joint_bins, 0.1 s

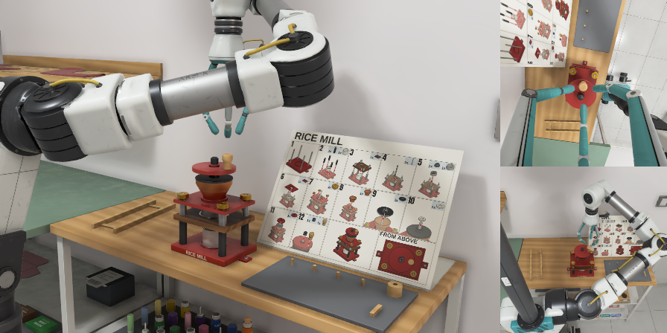R joints 121 63 -87 106 -70 112 72, 419 -271 290, 0 0 -100, -91 41 0, 43, tips 0 -28 199, 24 14 199, -24 14 199. Torso joints 318. Base. Camera -531 -906 471, 83 50 -22, 52 -85 2

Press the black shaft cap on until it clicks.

141 127 119 133 137 127 134 87 128 128 128 128 128 128 128 128 128 128 128 128 128
